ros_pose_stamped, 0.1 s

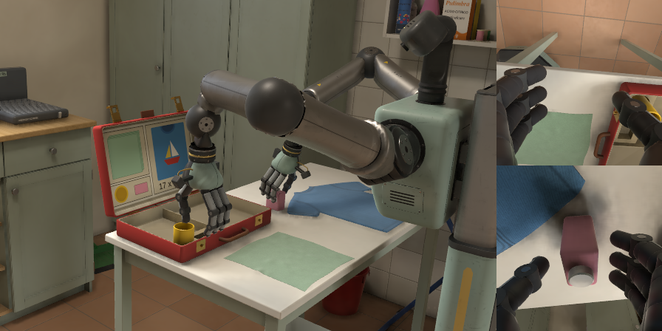R 542 -159 58, 28 -5 -96, 17 99 0, 61, tips 0 -40 145, 23 39 147, 0 39 147, -23 39 147. L 416 409 162, 0 -1 -100, 100 -5 0, 67, tips 0 43 145, 23 -41 147, 0 -41 147, -23 -41 147. Base. Camera -326 1386 662, 52 -81 -28, -83 -55 6
right_pose: {position: {x: 0.5422, y: -0.1594, z: 0.0575}, orientation: {x: 0.083, y: 0.986, z: -0.012, w: 0.143}}
right_gripper: {position: 0.0615}
right_thumb: {thumb_x: 0.0000, thumb_y: -0.0405, thumb_z: 0.1450}
right_index: {index_x: 0.0230, index_y: 0.0387, index_z: 0.1468}
right_middle: {middle_x: 0.0000, middle_y: 0.0387, middle_z: 0.1468}
right_ring: {ring_x: -0.0230, ring_y: 0.0387, ring_z: 0.1468}
left_pose: {position: {x: 0.4165, y: 0.4091, z: 0.1625}, orientation: {x: 0.726, y: 0.688, z: -0.003, w: 0.003}}
left_gripper: {position: 0.0667}
left_thumb: {thumb_x: 0.0000, thumb_y: 0.0434, thumb_z: 0.1451}
left_index: {index_x: 0.0230, index_y: -0.0406, index_z: 0.1471}
left_middle: {middle_x: 0.0000, middle_y: -0.0410, middle_z: 0.1468}
left_ring: {ring_x: -0.0230, ring_y: -0.0412, ring_z: 0.1469}
base: {forward: 0.0000, left: 0.0000, turn_left: 0.000}

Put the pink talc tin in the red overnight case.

right_pose: {position: {x: 0.5417, y: -0.1600, z: 0.0578}, orientation: {x: 0.083, y: 0.986, z: -0.012, w: 0.143}}
right_gripper: {position: 0.0608}
right_thumb: {thumb_x: 0.0000, thumb_y: -0.0389, thumb_z: 0.1450}
right_index: {index_x: 0.0230, index_y: 0.0369, index_z: 0.1468}
right_middle: {middle_x: 0.0000, middle_y: 0.0369, middle_z: 0.1468}
right_ring: {ring_x: -0.0230, ring_y: 0.0369, ring_z: 0.1468}
left_pose: {position: {x: 0.4165, y: 0.4091, z: 0.1626}, orientation: {x: 0.726, y: 0.688, z: -0.003, w: 0.003}}
left_gripper: {position: 0.0671}
left_thumb: {thumb_x: 0.0000, thumb_y: 0.0429, thumb_z: 0.1451}
left_index: {index_x: 0.0230, index_y: -0.0410, index_z: 0.1471}
left_middle: {middle_x: 0.0000, middle_y: -0.0420, middle_z: 0.1468}
left_ring: {ring_x: -0.0230, ring_y: -0.0415, ring_z: 0.1469}
